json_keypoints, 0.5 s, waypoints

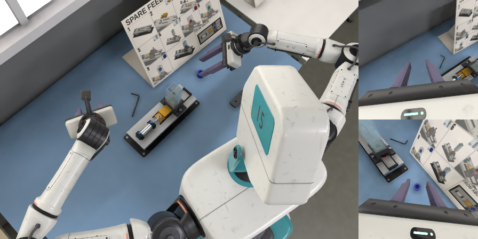R 508 -207 70, 34 52 -79, 84 -54 0, 55. L 493 246 218, 63 -11 -77, -17 -98 0, 51. Base. Camera 0 277 1197, 30 -24 -92, -53 -85 4
{"right": {"points": [467.4, -269.9, 164.6, 475.9, -187.1, 70.3, 539.4, -227.9, 70.4]}, "left": {"points": [417.8, 259.8, 310.6, 487.1, 211.5, 218.3, 499.5, 281.5, 218.3]}, "base": [0.0, 0.0, 0.000]}

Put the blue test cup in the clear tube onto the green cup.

{"right": {"points": [471.4, -264.6, 123.3, 479.9, -181.9, 28.9, 543.4, -222.7, 29.1]}, "left": {"points": [417.8, 259.6, 310.7, 487.1, 211.3, 218.3, 499.5, 281.4, 218.3]}, "base": [-0.1, 0.0, 0.000]}
